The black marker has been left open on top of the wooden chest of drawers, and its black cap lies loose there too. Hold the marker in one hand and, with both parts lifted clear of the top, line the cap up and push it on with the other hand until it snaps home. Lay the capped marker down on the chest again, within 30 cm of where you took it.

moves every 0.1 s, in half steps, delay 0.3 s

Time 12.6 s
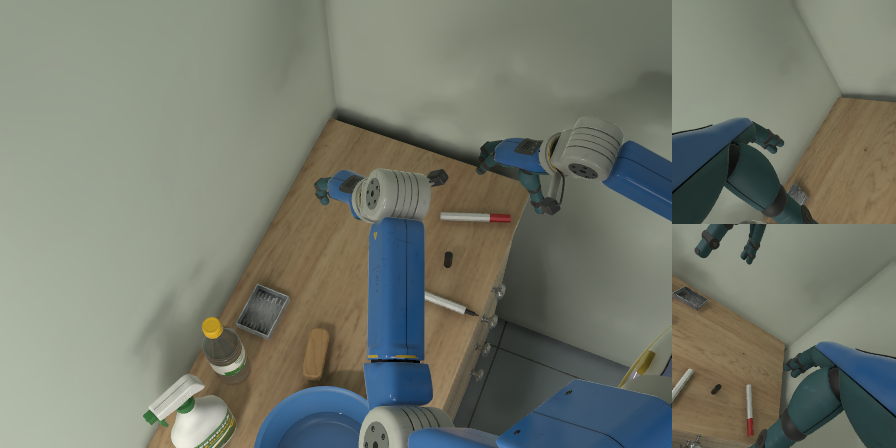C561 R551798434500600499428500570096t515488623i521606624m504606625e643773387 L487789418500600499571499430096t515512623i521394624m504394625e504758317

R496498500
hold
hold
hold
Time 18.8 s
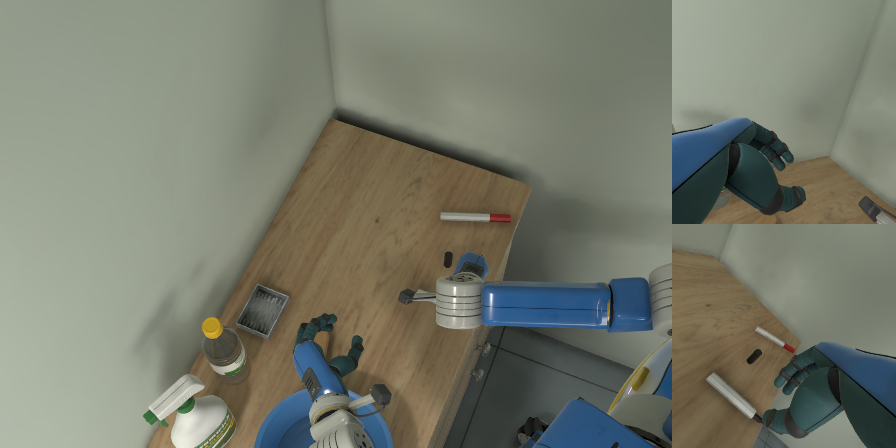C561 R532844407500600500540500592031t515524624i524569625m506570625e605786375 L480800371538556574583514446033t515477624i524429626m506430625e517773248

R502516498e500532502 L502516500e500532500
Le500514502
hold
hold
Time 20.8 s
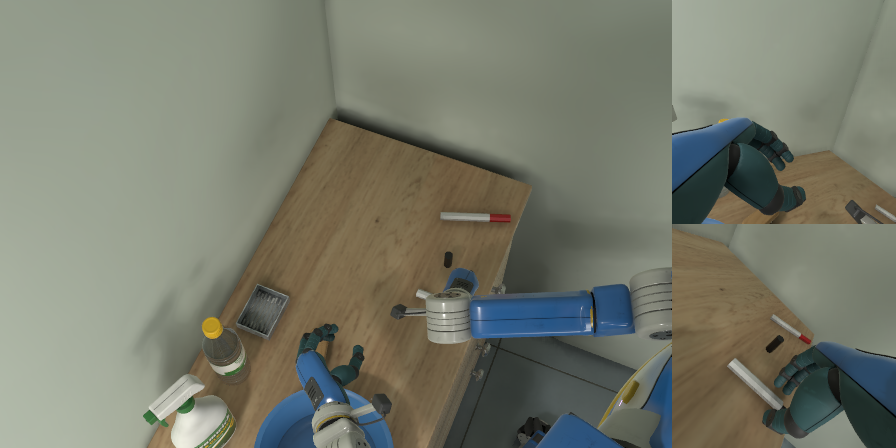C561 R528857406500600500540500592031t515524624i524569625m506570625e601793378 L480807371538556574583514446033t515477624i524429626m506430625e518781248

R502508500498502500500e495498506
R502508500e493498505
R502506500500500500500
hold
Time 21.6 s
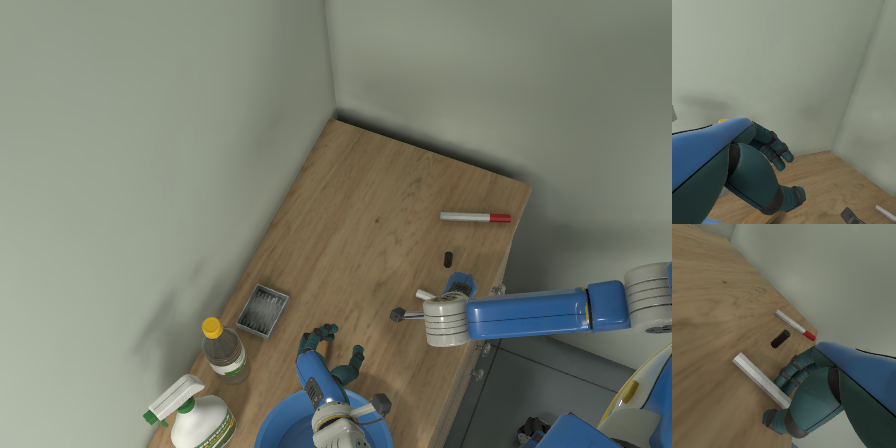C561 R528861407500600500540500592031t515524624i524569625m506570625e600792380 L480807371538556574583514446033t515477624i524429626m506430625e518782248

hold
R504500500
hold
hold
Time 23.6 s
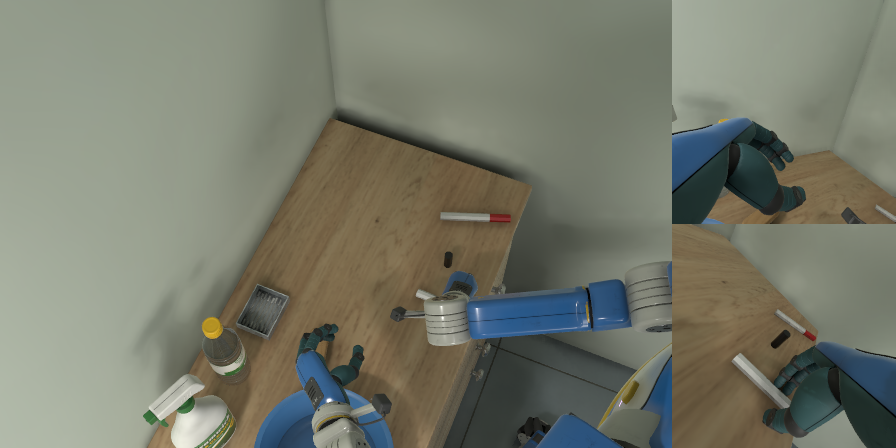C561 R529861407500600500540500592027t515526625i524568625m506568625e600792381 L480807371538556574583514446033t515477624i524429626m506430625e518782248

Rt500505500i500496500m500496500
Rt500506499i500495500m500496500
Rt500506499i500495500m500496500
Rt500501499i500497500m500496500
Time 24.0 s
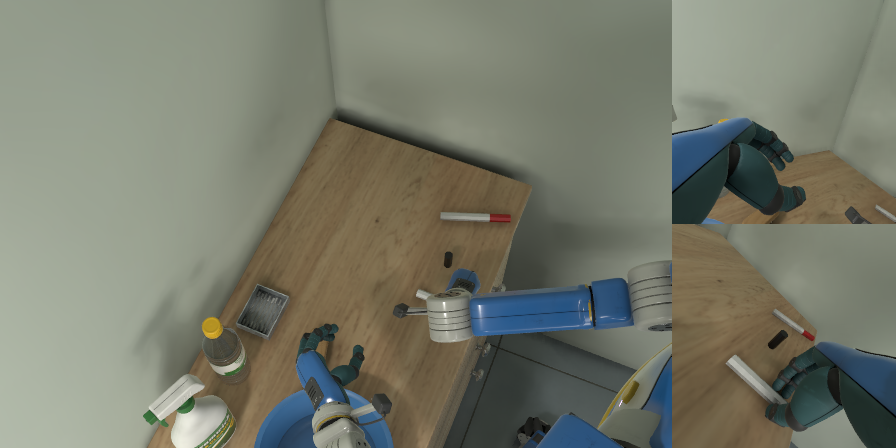C561 R530861408500600500541500591016t515532625i524562625m506563625e601793381 L480807371538556574583514446033t515477624i524429626m506430625e518782248

Rt500504499i500499500m500500499
Rt501508498i499498499m500499499
Rt501513496i499496498m500497498
hold
Rt501511497i499495498m500495498
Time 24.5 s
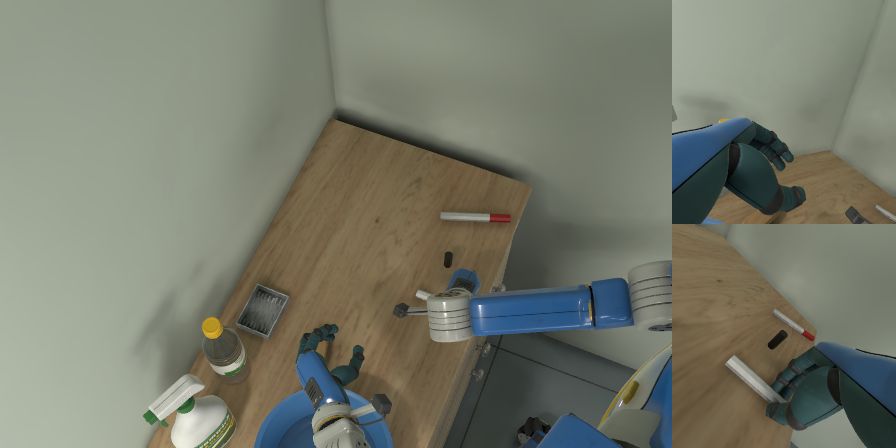C561 R530861408500600500541500591012t515533625i524560626m506560625e601793381 L480807371538556574583514446033t515477624i524429626m506430625e518782248

hold
R502498500
R502488500t501510497 L506498505
R502478500500498502500 L509500511
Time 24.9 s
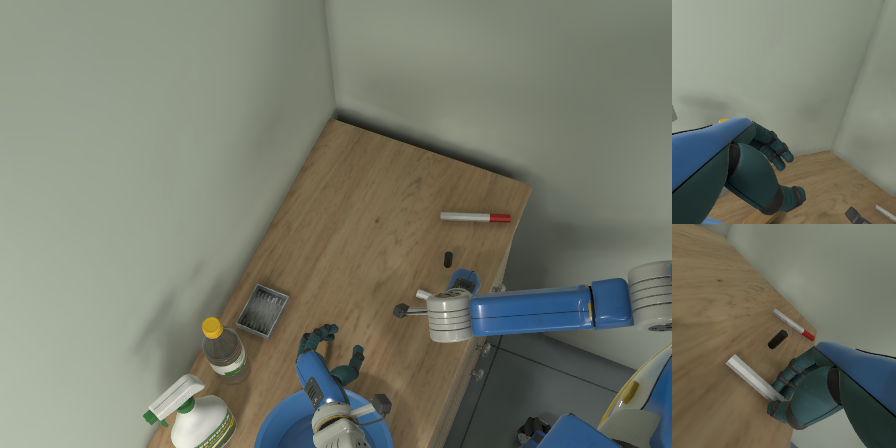C561 R530861408500600500541500591010t515535624i523560625m506561625e601793381 L480807371538556574583514446033t515477624i524429626m506430625e518782248

R504468500500492504500 L512500515
R504462500499484508500 L514500518
R504462500499476512500 L516500520
R504464500496472516500 L518502522
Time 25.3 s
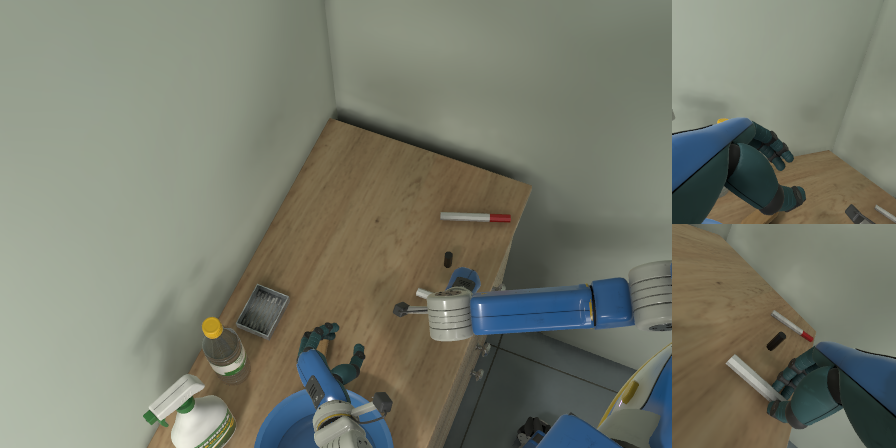C561 R530858409500600500540501592010t515535624i523560625m506561625e603793382 L481808373538556574583514446033t515477624i524429626m506430625e519783249

R504468502496470518500 L517502524
R502470502496468518500 L519504526
R500472504496468518500e553498532 L519506528
R498474504496468518500 L521506529
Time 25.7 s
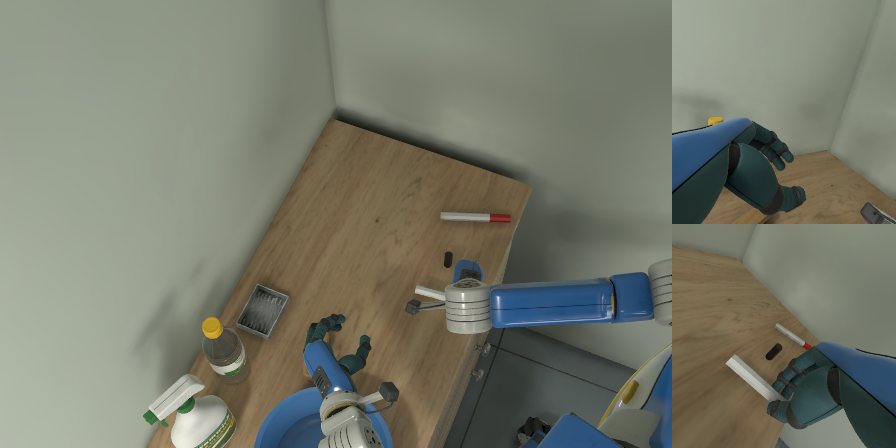C561 R530851409491600497523505597010t515535624i523560625m506561625e614795385 L484809377538556574583514446033t515477624i524429626m506430625e521786254

R495476506496468518500 L521506529
R495476506496468520500 L523506529
R493476507498468520500 L523508527
R493478507498468518500 L523510527
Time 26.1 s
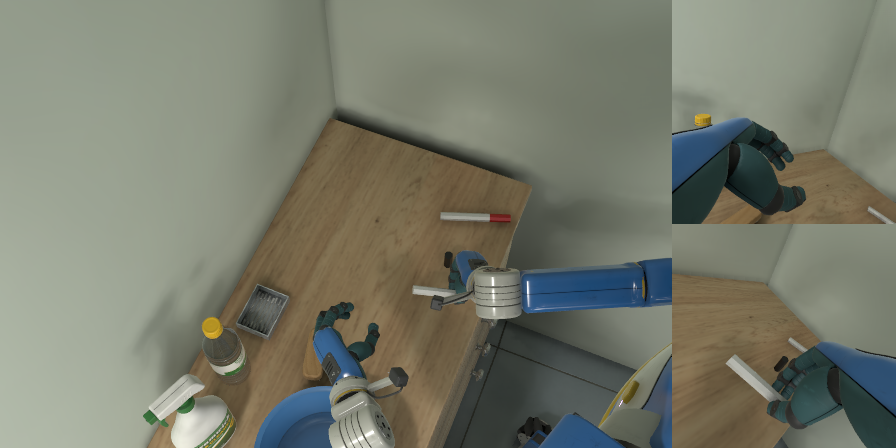C561 R529846409480598491499509600010t515535624i523560625m506561625e624794392 L487810383538556574583514446033t515477624i524429626m506430625e524790259

R491480507496468518500 L521512525
R489482509496468518500e529478542 L521510525
R485482510496468518500e525476545 L520510522
R483482510496468518500e519474544 L518512520
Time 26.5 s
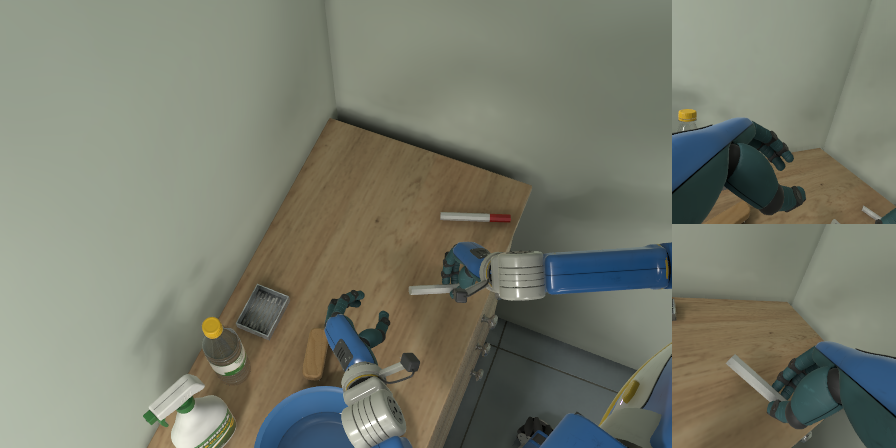C561 R526841410470594483474509596010t515535624i523560625m506561625e633792398 L492813389538556574583514446033t515477624i524429626m506430625e528793265

R483484510496468520500e515474544 L518512516
R481484510496468520500 L517510514
R479486512496470518500 L515508510
R477486511496472516500 L511506509
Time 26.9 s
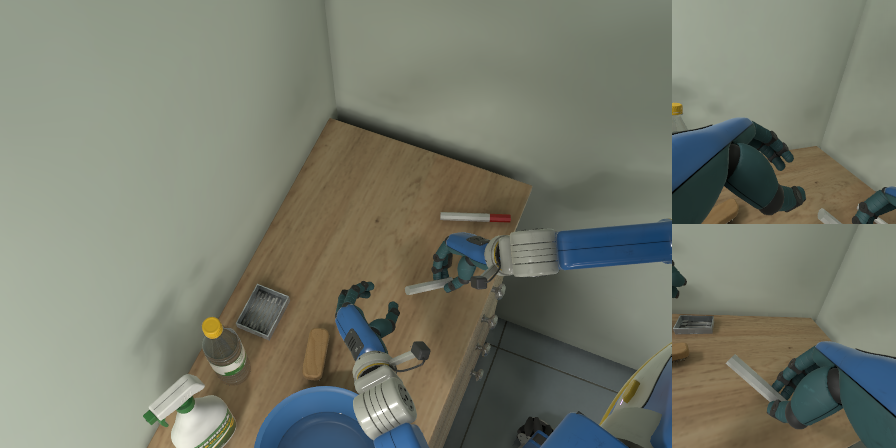C561 R523838412464589472452507587010t515535624i523560625m506561625e637786407 L495816394538556574583514446033t515477624i524429626m506430625e531794269

R481488510498476514500 L509506507
R483488508499482510500 L507504505
R491492505499490506500 L504502502
hold
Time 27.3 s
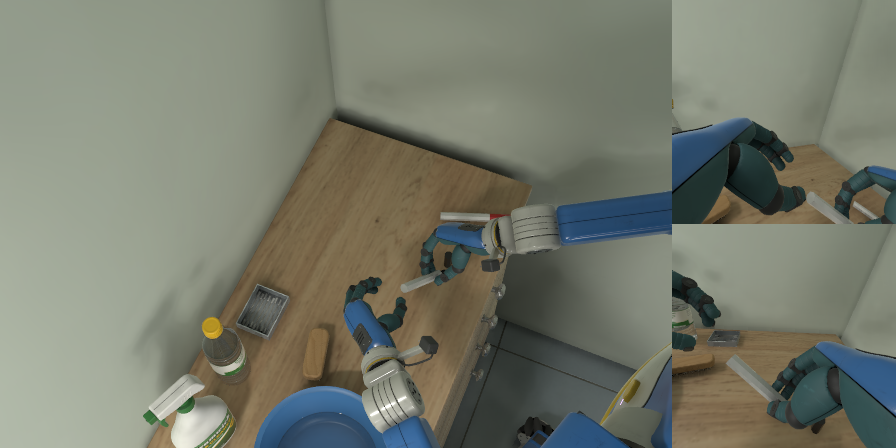C561 R518835414460583462433502575010t515535624i523560625m506561625e636780417 L498818396538556573583514446033t515477624i524429626m506430625e533795271

hold
L502496496
L504498498
L513508510502500502500
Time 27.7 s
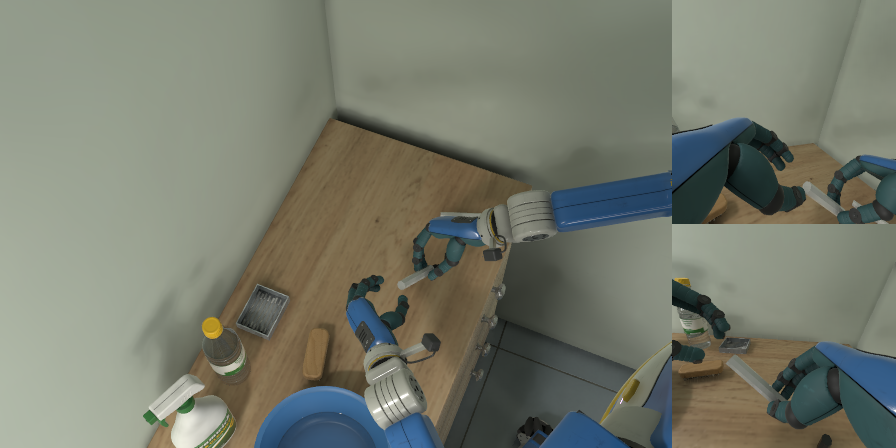C561 R516834415460582459429500570010t515535624i523560625m506561625e635778419 L499819397538556573583514446033t515477624i524429626m506430625e533795272

L524520523
L533526532500498502500
L533528532500498502500
L535530532
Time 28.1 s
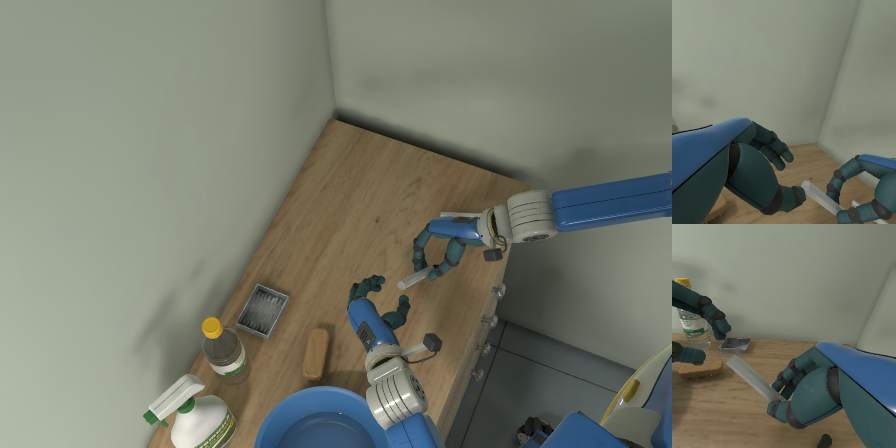C561 R516834415459582459429500570010t515535624i523560625m506561625e635778419 L500820398538556574583515446033t515477624i524429626m506430625e535796274

L531528530
L527526525
L522522521
L515512512
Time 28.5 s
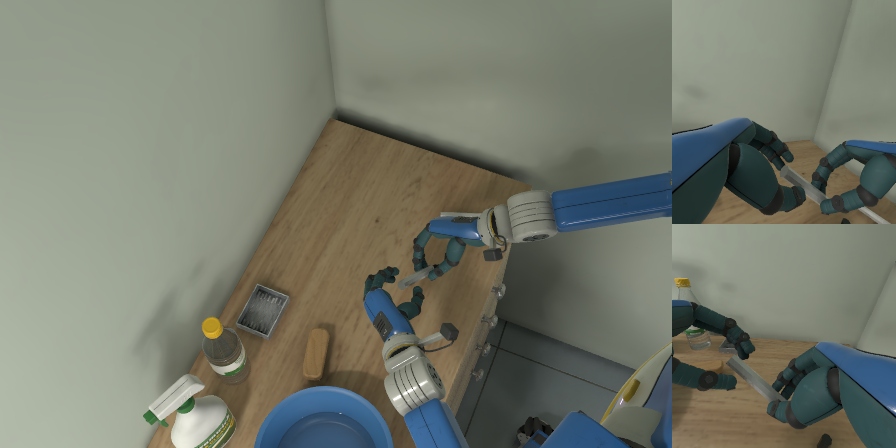C561 R516834415459582459429500570010t515535624i523560625m506561625e635778419 L507827406537556574583516447033t515477624i524429626m506430625e540798281

hold
hold
hold
hold
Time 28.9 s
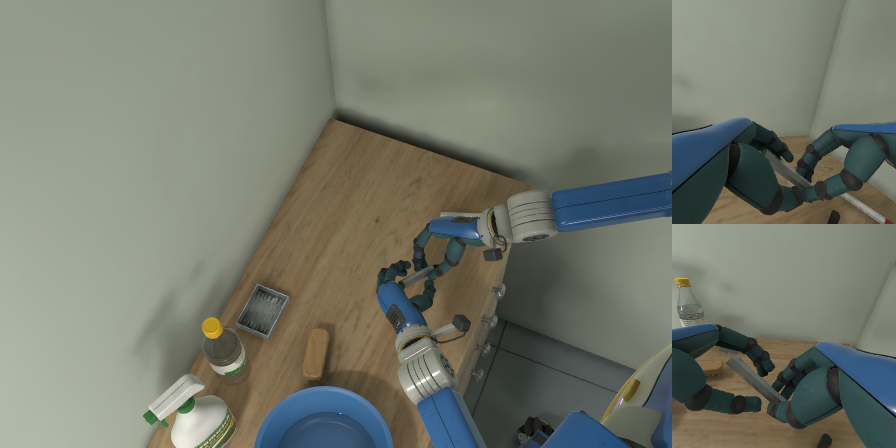C561 R516834415459582459429500570010t515535624i523560625m506561625e635778419 L511831410537556574583516447033t515477624i524429626m506430625e542798284

hold
L498498498
L496498496
hold
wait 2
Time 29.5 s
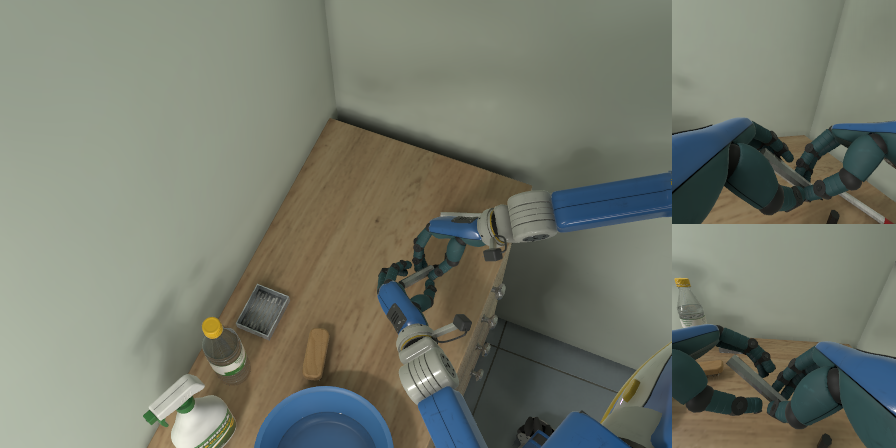C561 R516834415459582459429500570010t515535624i523560625m506561625e635778419 L510831410537556574583515447033t515477624i524429626m506430625e542798284

L502496500t500495500i500506500m500505500
L502494500
Lt500495500i500506500m500505500
Lt500495500i500506500m500505500
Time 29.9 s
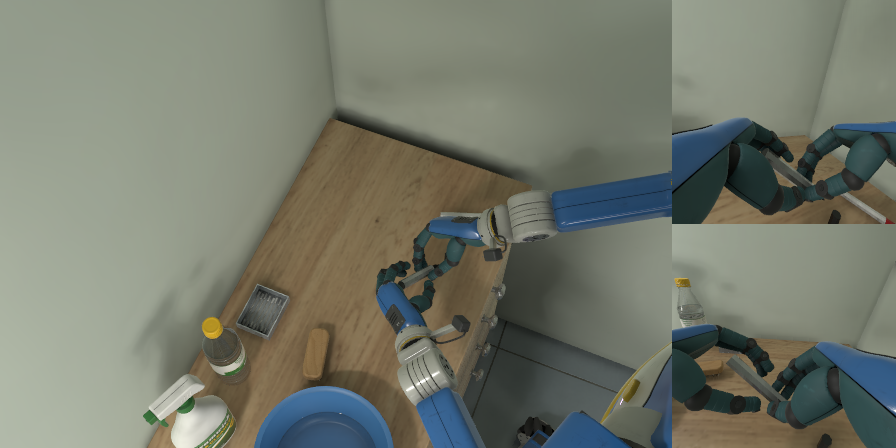C561 R516834415459582459429500570010t515535624i523560625m506561625e635778419 L510831409537556574583515447032t515477624i524430626m506430625e542798284

Lt500496500i500506500m500505500
Lt500496500i500506500m500505500
Lt500496500i500506500m500505500
Lt500495500i500506500m500505500
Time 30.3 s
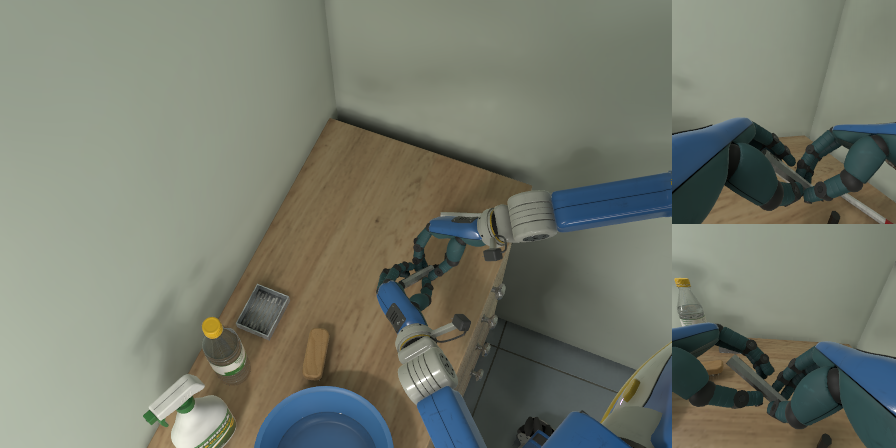C561 R516834415459582459429500570010t515535624i523560625m506561625e635778419 L510831410537556574583515447018t515470624i524438626m506437625e542798284

Lt500501500i500506500m500505500
Li500505500m500505500
Lt500495499i499503499m500502499
Lt501484496i499505498m500503498
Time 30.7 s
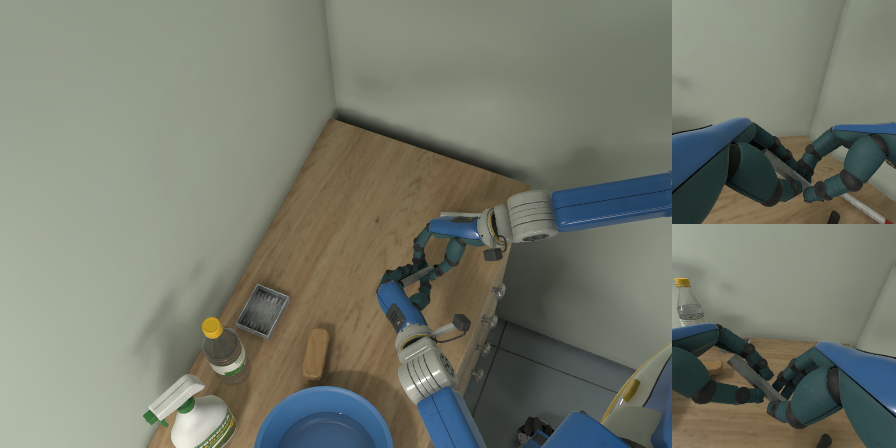C561 R516834415459582459429500570010t515535624i523560625m506560625e635778419 L510831409537556574583515447010t515468625i524444626m506443626e542798284

Lt502477493i498508496m500506496
Lt502476491i498510495m500509495
Li497512495m499510495
Lt502478492
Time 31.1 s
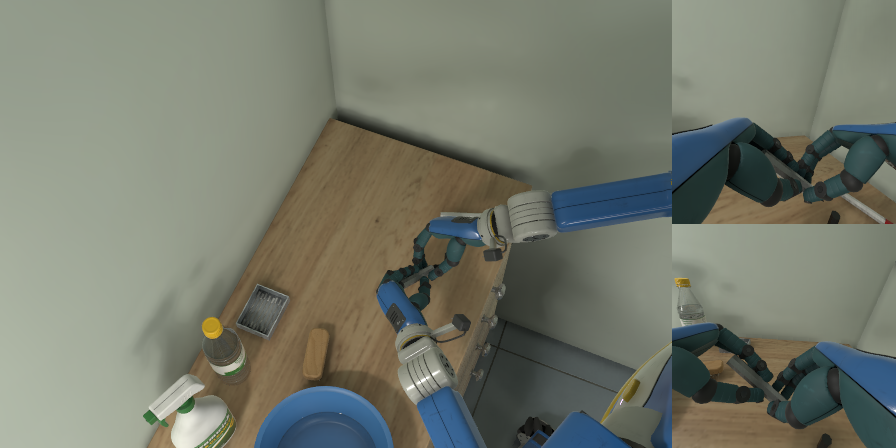C561 R516834415459582459429500570010t515535624i523560625m506560625e635778419 L510831409537556574583515447007t515467625i524446626m506444625e542798284

L500496498502500502500
hold
hold
Rt500507498i500496499m500496499 L500498498500500500500
